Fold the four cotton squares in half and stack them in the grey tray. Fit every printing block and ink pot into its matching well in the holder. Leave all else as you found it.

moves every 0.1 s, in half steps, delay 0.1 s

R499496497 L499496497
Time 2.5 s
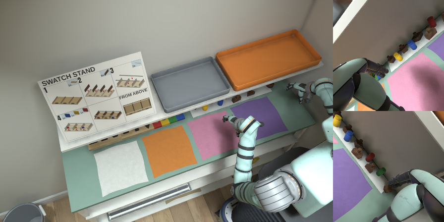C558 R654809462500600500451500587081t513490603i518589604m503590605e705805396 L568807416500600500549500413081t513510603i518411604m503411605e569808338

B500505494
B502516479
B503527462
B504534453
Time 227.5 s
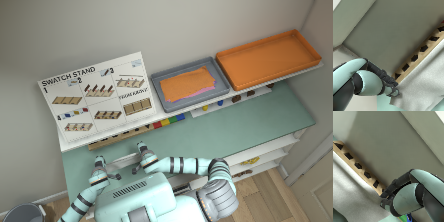C558 R456818392491597523467476591000t511536602i518546604m504546604e543786355 L410818375492597522532524408000t515465606i520455606m503460605e378789283

hold
hold
hold
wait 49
B500499500
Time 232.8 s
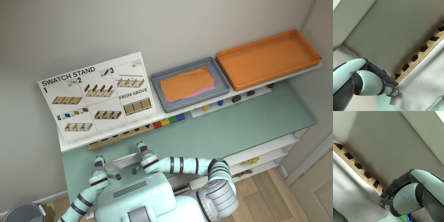C558 R456818392491597523467476591000t511536602i518546604m504546604e543786355 L410818375492597522532524408000t515465606i520455606m503460605e378789283

B500494500
B500485500
B500475500
B500466500
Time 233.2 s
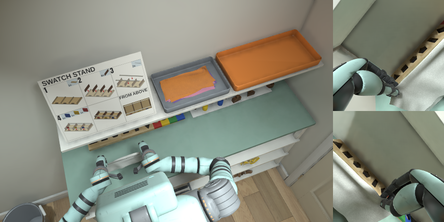C558 R459818393492597523467476591000t511536602i518546604m504546604e546786356 L413819376492597523532524408000t515465606i520455606m503460605e381789284

R512498502 B500457500
B500449499
B500443499
B500439500
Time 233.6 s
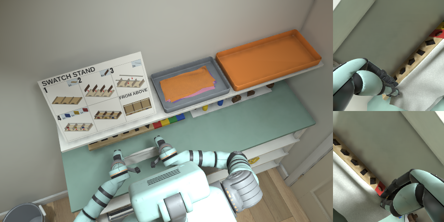C558 R480818400492597523467476591000t511536602i518546604m504546604e564786363 L434818384492597522532524408000t515465606i520455606m503460605e399790291

B500436500
B500434499
B500433499
B500435500
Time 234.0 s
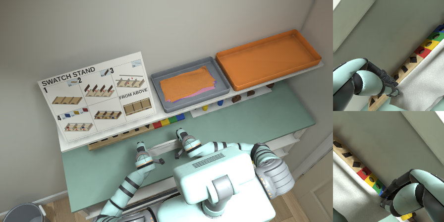C558 R507818410492597523467476591000t511536602i518546604m504546604e590786372 L461818393492597523532524408000t515465606i520455606m503460605e425789300

B500438500
B500443499
B500449499
B500455500
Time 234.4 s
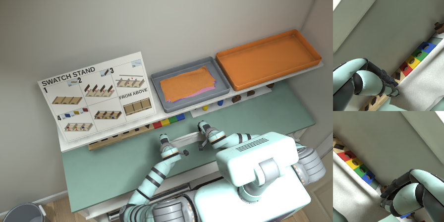C558 R534818419491597523468476591000t511536602i518546604m504546604e616786381 L487818403492597522532524408000t515465606i520455606m503460605e451789309

B500464500
B500473500
B500483500
B500493500
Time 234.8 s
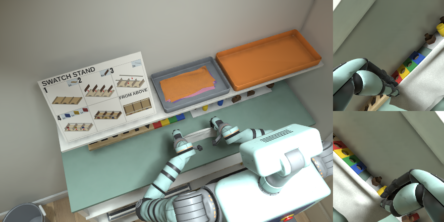C558 R547818424491597523468476591000t511536602i518546604m504546604e632786387 L501818408492597522532524408000t515465606i520455606m503460605e467789315

hold
hold
hold
hold
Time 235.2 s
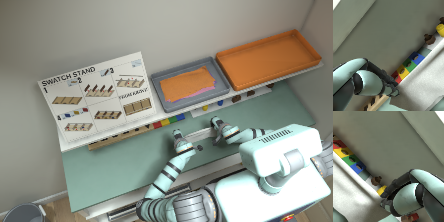C558 R547818424492597523468476591000t511536602i518546604m504546604e633786387 L500818407492597523532524408000t515465606i520455606m503460605e469789315

hold
hold
hold
R501490498 L501490496
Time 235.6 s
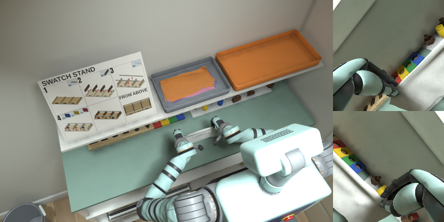C558 R548818424491597523468476591000t511536602i518546604m504546604e634786387 L501818408492597522532524408000t515465606i520455606m503460605e469789316

R501480496502500501500 L501480496502500501500
R506464496506500502500 L506464496506500502500
R512450496506500502500 L510450495506500502500
R514446497506500502500 L512444496506500502500
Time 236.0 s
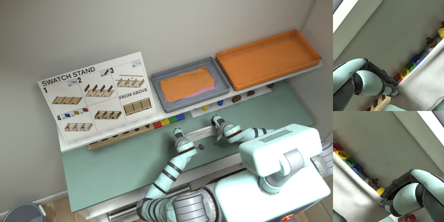C558 R548813424490596525468473591000t511536602i518546604m504546604e634786387 L502813407491596525532526409000t515465606i520455606m503460605e469790316

R512446496506500502500e504494506 L512444496507500503500e506500511
R510444495508500501500e503492510 L510444495507498503500e506500513
R508444497508500501500 L508444495507498503500
R510446497506500502500 L510446495506500502500
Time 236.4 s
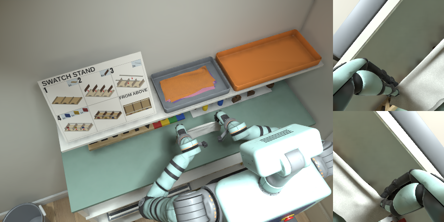C558 R551801423489595530468468589000t511536602i518546604m504546604e635785388 L504801407489595530532531411000t515465606i520455606m503460605e471790318

R510446495506500502500 L510446495506500502500
R510446495507500503500 L510444497507500503500
R510444497507500503500e495494509 L510444497507500503500e512500524
R509444499506500502500e491492512 L510444497507500503500e512498526
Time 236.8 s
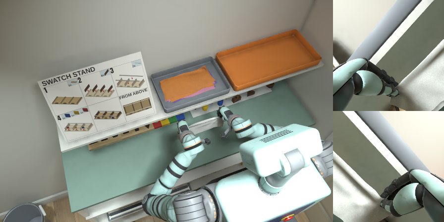C558 R552789423487593534469464588000t511536602i518546604m504546604e635785388 L506789406488593534531536412000t515465606i520455606m503460605e474791321

R506446500506500500500e488494508 L506444500507500503500e515498527
R506444502508500501500e484494509 L504446501507498503500e515498527
R506444502509502504500e484494509 L504444501507498503500e516496530
R504446500507500503500e483494511 L506444500507500503500
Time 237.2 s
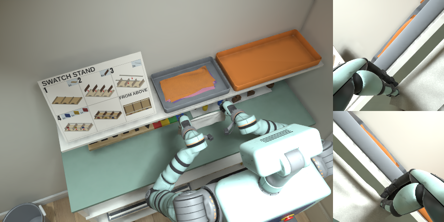C558 R554777424486591539469459586000t511536602i518546604m504546604e632784390 L507777407486591539531542415000t515465606i520455606m503460605e477791327

R504444501507500503500e480492512 L506444502507500503500
R506444502507500503500e479492511 L506446502507500503500
R503444503508500501500e478490513 L503446503507500503500
R502446505508500501500e475488514 L502446505507500503500
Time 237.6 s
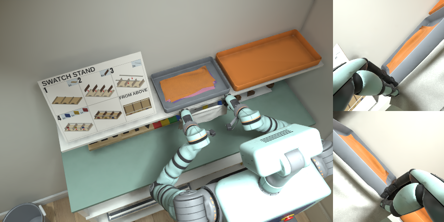C558 R555765425484588544470453583000t511536602i518546604m504546604e628783393 L508765408484588544530547417000t515465606i520455606m503460605e482790334

R501446509506500502500e475486516 L501446509506500502500
R497448514504500501500e469484518 L497446514504500501500
R494450515e468482518 L496450516e508474541
R496462511 L496462511e494474532
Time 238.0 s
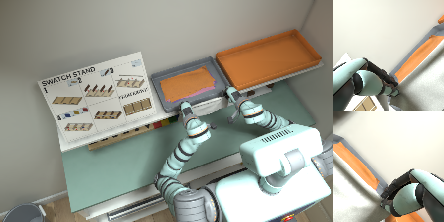C558 R554754428483587547470450582000t511536602i518546604m504546604e622780396 L508754411483587547529550418000t515465606i520455606m503460605e486786343

R497476507 L495476507e488480519
L497488501e492490510
hold
hold
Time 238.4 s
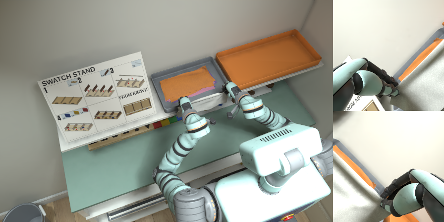C558 R553750429483587547470450582000t511536602i518546604m504546604e618777398 L507750413483587547529550418000t515465606i520455606m503460605e485782348

hold
hold
hold
R501496498
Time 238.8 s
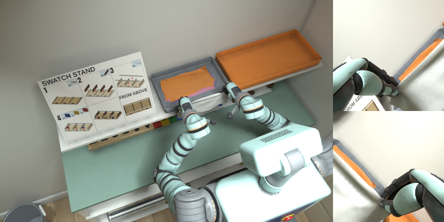C558 R553750429483587547470450581000t511536602i518546604m504546604e618778398 L507750413483587547529550418000t515465606i520455606m503460605e485782348

hold
hold
hold
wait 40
R499498504 L499496504
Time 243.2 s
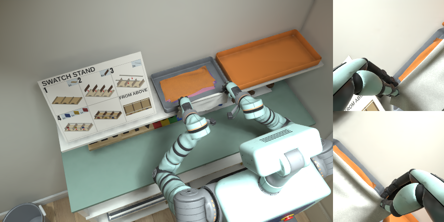C558 R553750429483587547470450581000t511536602i518546604m504546604e618777398 L507750413483587547529550418000t515465606i520455606m503460605e485782348

R496498511498500499500 L496496511498500499500
R491496524496500499500 L491496524496500499500
R486496535494500500500 L486496535494500498500
R485496539494500500500e503474520 L483498538494500498500
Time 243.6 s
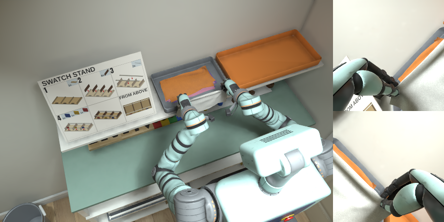C558 R552750434484588545470452583000t511536602i518546604m504546604e618776400 L506749417484588545530548417000t515465606i520455606m503460605e484781349

R485496539494500498500e503472520 L484496537494500498500
R486494537494500498500e499474519 L486496537494500498500
R486494535496500499500 L486496537496500499500
R486498535496500499500 L486496535496500499500
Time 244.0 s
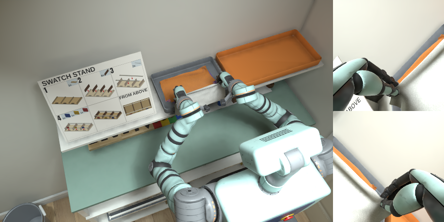C558 R548750443485590540470457585000t511536602i518546604m504546604e617770404 L502750426485590540531543415000t515465606i520455606m503460605e482776353

R486498535494500498500 L487496534494500498500
R487498534494500498500 L488500532494500498500e484476513
R489500530494500498500 L488502532494500498500e483478511
R491502529494500498500 L487500529496500499500
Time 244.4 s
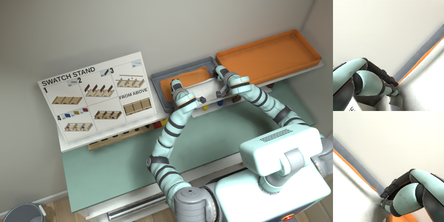C558 R545750451487592536469462587000t511536602i518546604m504546604e616766407 L499750434486592536531538413000t515465606i520455606m503460605e480771356

R491502529496500500500 L488500525496500499500
R490500526496500500500 L490502526494500498500
R492500527494500498500 L492502527494502498500
R492504527494498498500 L490502526494502498500
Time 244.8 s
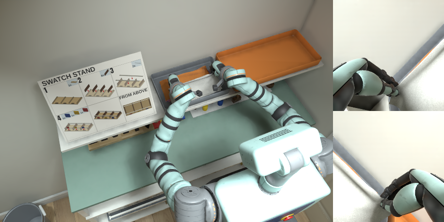C558 R543751458488594532469466589000t511536602i518546604m504546604e614762409 L496751441488594532532534411000t515465606i520455606m503460605e479767359

R490506526496500499500 L490506526494500498500
R491510524496500499500 L491508524
R491512522 L492512521498500499500
R493512519498500499500 L493514519
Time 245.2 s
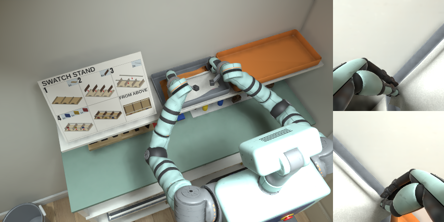C558 R540754464490595528468470590000t511536602i518546604m504546604e612759410 L494754447489595528532530410000t515465606i520455606m503460605e478763361

R495514518 L493514519
R493516519498500499500 L493516519498500499500
R493516519 L493516519
R495516519 L493516519499500497500
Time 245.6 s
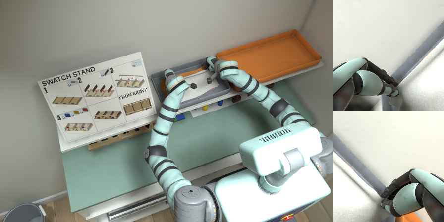C558 R539758469491596526468472590000t511536602i518546604m504546604e611758411 L492758452490596526532528410000t515465606i520455606m503460605e478762362

R495516519498500499500 L493516519
R493516519 L493516519498500499500
R493514519497500501500 L493514519
R494514517 L494512517
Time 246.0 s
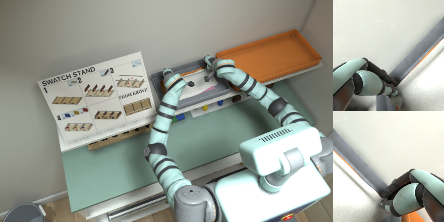C558 R537762474491596525468474591000t511536602i518546604m504546604e610757411 L491762457491596525533526409000t515465606i520455606m503460605e478761363

R495512513500500500500 L495512513500500500500
R496508511 L496510511
R496506509 L496508509
R498504506 L498504506
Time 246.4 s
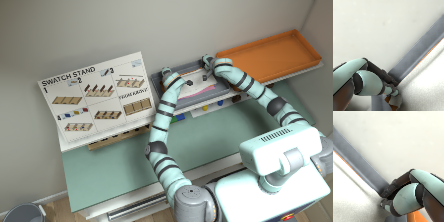C558 R535765478491597524468474591000t511536602i518546604m504546604e608756411 L489766461491597524533526409000t515465606i520455606m503460605e479759364

R501502503 L499500502
hold
hold
hold
hold
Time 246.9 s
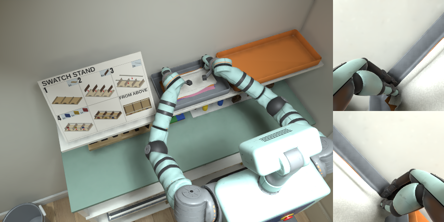C558 R535766478491597524468474591000t511536602i518546604m504546604e608756411 L489766462491596525533526409000t515465606i520455606m503460605e479759364

Ri500495499 Lm500504498
Rt502501500i500498500m500501500 Lt499489496i497508497m500500499
Rt502494501i500504500m500505500 Lt498501499i498498499m500492500
Rt501489502i500508501m500508501 Lt498510499i498490500m500487500
Rt501489502i500509501 Lt499511498i499489499m500487500
Rt500493501i500506501 Lt500511499i499492499
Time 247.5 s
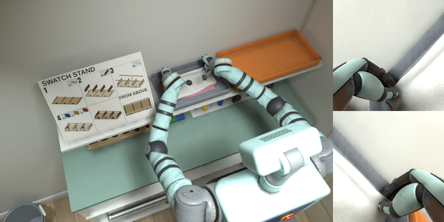C558 R535766479491597524468474591010t513529604i518551605m504552605e608756411 L489766462491596525533526409005t513469605i518450606m503451605e479759364

Lt500505499i499497499
Lt500502500m500499500
Li500501500
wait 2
R500496500 L500496500
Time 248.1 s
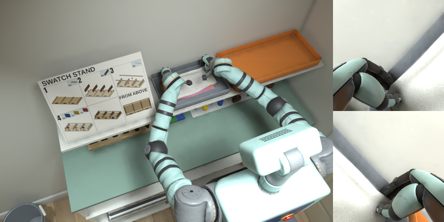C558 R535766479491597524468474591017t513524604i518555606m504554605e608756411 L489766462491596525533526409018t513476604i518446605m503445605e479759364

R499494502 L499494502
R498492506502500501500 L498492506
R496490509 L496490509502500501500
R496488509502500501500 L496488509
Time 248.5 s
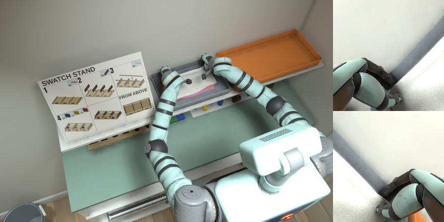C558 R535766480491596525468473591017t513524604i518555606m504554605e607755411 L488766463491596525532526409018t513476604i518446605m503445605e479758365

R497484507504500501500 L497486507504500501500
R498480506 L498482506
R499476502504500501500e500482506 L499476502504500501500
R502472494 L502470494
